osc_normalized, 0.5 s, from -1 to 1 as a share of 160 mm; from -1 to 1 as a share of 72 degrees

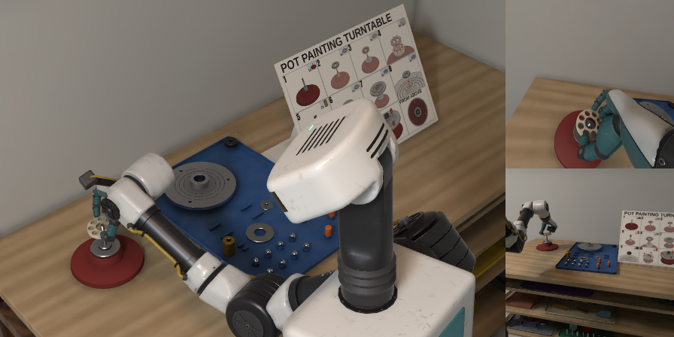R 703 -142 835, 17 31 -93, 87 -50 -1, 33, tips 17 15 110, 17 80 110, 6 45 62, -10 43 56, -22 42 51. Base. Camera -288 613 1930, 49 -61 -62, -78 -63 0

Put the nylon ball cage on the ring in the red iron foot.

[-0.002, 0.001, -0.243, 0.000, 0.000, 0.000, 0.63, 0.000, 0.000, 0.000, 0.000, 0.000, 0.000, 0.000, 0.000, 0.000, 0.000, 0.000, 0.000, 0.000, 0.000, 0.000, 0.000, 0.000, 0.000]
